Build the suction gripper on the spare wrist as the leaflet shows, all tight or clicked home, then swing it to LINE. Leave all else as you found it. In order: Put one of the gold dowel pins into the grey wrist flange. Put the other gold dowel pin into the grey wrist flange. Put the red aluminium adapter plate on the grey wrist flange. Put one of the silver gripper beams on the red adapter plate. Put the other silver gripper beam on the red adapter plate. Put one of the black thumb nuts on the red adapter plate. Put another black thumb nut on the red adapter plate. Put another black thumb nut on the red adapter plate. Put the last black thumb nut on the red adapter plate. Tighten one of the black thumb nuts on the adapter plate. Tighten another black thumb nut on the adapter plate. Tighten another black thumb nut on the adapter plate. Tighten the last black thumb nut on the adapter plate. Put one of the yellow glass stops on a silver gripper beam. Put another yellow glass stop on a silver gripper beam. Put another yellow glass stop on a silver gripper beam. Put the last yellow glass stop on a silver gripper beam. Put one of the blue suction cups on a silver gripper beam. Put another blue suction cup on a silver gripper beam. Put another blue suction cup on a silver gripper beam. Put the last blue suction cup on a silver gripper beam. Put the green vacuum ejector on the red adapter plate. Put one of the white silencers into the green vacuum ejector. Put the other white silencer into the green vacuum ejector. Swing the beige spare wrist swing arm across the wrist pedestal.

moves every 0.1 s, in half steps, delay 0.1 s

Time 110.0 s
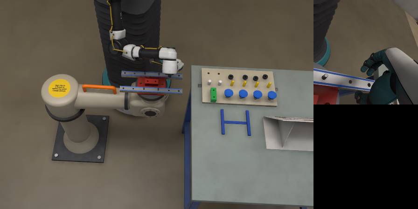C561 R545897516500600501543499590041t515519624i524574625m506575625r490540563l478540557e476863536

R607510492497534500500r500500502
R590518493499530498500r500500502
R557522495497520497500l501499501
R524518497r500500501
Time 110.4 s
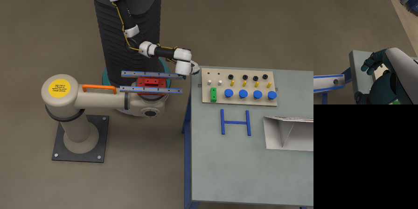C561 R565900514500600501562499578043t515518624i524576625m506576625r490540565l478540559e492862541

hold
hold
hold
hold
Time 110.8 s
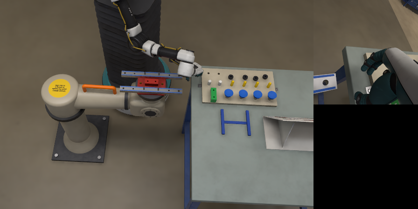C561 R567902514501600500564500577043t515518624i524576625m506576625r490540566l479539560e493862542

R500498503
B501501499
B503505496
B507512491
B512518487
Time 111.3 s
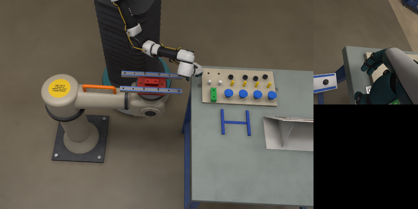C561 R567902513501600500564499577043t515518624i524576625m506576625r490540566l479539560e494862543

B517524483
B521530478
B524535474
B527539471
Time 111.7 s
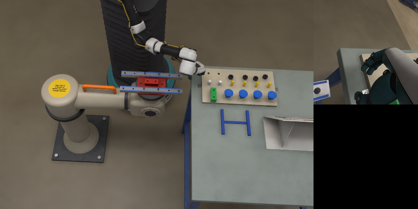C561 R573902516501600500569500573043t515518624i524576625m506576625r490540566l479539560e502863550

B530543468
B533547465
B536551462
B538554460
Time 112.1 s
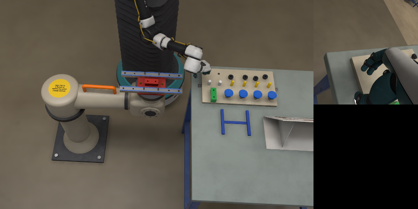C561 R581902519501600500576500565043t515518624i524576625m506576625r490540566l479539560e515863560

B540556458
B542558457
B542558456
B542559455
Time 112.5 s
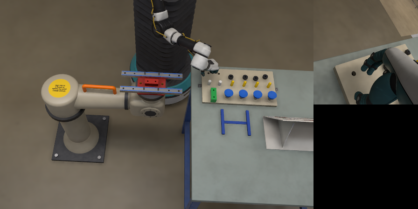C561 R594902521501600500583500555043t515518624i524576625m506576625r490540566l479539560e533862570

B542559456
B542558456
B540556458
B539555459
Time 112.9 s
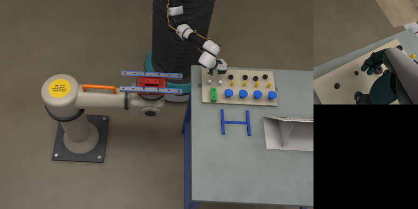C561 R606902521501600499590500544043t515518624i524576625m506576625r490540566l479539560e552862579

B536551462
B535549463
B532545466
B528540470
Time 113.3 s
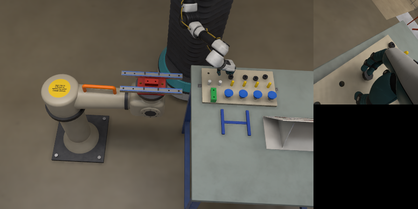C561 R616902520500600499594500533043t515518624i524576625m506576625r490540566l479539560e569862583

B525536474
B521530478
B518526481
B513520485
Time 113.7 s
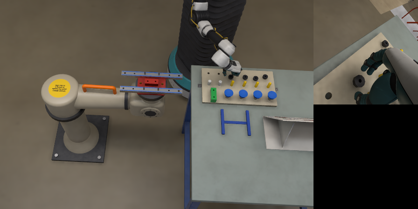C561 R624902519500600499597500526043t515518624i524576625m506576625r490540566l479539560e580862585

B509514489
B505507494
hold
hold
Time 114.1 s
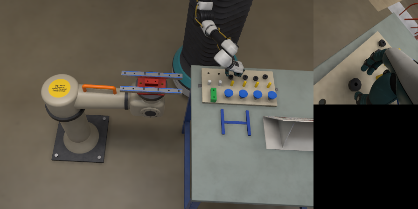C561 R626902519500600499597500523043t515518624i524576625m506576625r490540566l479539560e583862586

hold
hold
hold
R504510505
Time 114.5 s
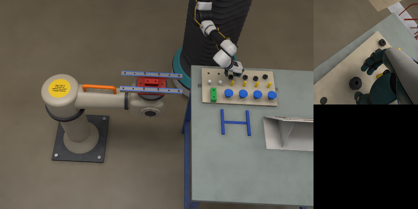C561 R625902519501600499597500523043t515518624i524576625m506576625r490540566l479539560e583862586

R501524504501502502500
R500534506
R500532503t500504500i500496500m500495500
R500522503
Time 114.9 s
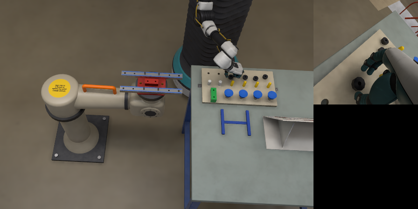C561 R626908519500600500597500522043t515518624i524576625m506576625r490540566l479539560e584863587

R501512502i500496500m500495500
Rt500503500i500496500m500495500
Rt500503500i500496500m500495500
Ri500496500m500495500
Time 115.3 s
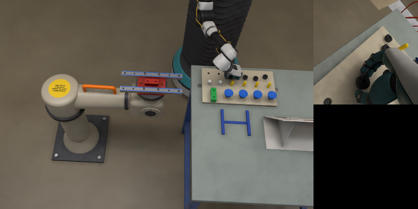C561 R626911519500600500597500522032t515522624i524570625m506569625r490540566l479539560e585863587

Rt500503500i500496500m500495500
Rt500503500i500496500m500495500
Rt500503500i500496500m500495500
Rt500499500i500496500m500499500
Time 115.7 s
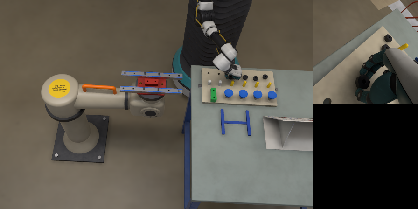C561 R626911519500600500597500522025t515525624i524566625m506564626r490540566l479539560e585863587

Rt500503500i500499500m500498499
Rt501510498i499497499m500496498r500500498l500501498
R494482502500506500500t502516496i499496498m500494497r500500497l501500497
R483456499500516500500i499495498l501500497
